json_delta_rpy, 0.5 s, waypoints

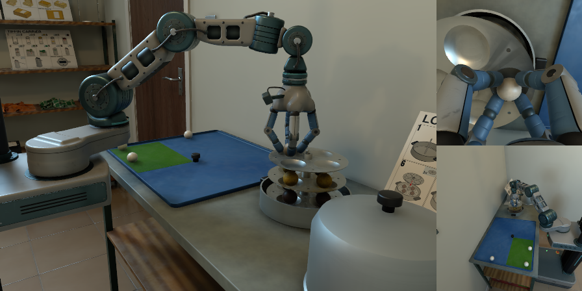R 567 -282 974, 0 -1 -100, 63 77 -1, 30, tips 0 -25 157, 25 0 157, 0 24 158, -25 0 157. Base. Camera -79 -905 1243, 54 79 -29, 83 -56 1

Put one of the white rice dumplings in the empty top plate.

{"arm": {"position": {"x": -0.1, "y": 0.1, "z": 0.2}, "rotation": {"roll": 0.5, "pitch": -0.4, "yaw": 0.3}, "grip": 0.26, "thumb": {"thumb_x": 0.0, "thumb_y": -5.3, "thumb_z": 0.2}, "index": {"index_x": 5.4, "index_y": 0.0, "index_z": 0.2}, "middle": {"middle_x": 0.0, "middle_y": 7.4, "middle_z": 0.0}, "ring": {"ring_x": -5.4, "ring_y": 0.0, "ring_z": 0.2}}, "base": {"forward": 0.4, "left": 0.0, "turn_left": 0.0}}
